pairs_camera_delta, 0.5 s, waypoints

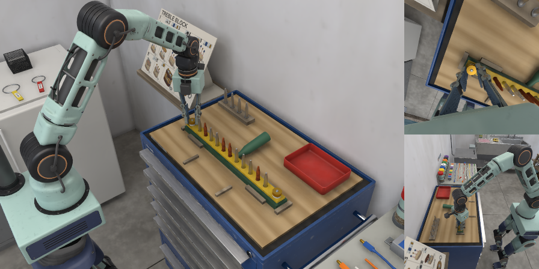R -36 -60 1406, 6 78 62, 97 10 -21, 25. Base. Camera 905, -6 -78 -63

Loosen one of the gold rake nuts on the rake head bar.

position x=+2 y=-2 z=-1 rotation rx=-3.6 ry=-52.5 rz=-42.6 grip=-25 | base forward=+0 left=+0 turn_left=+0.0
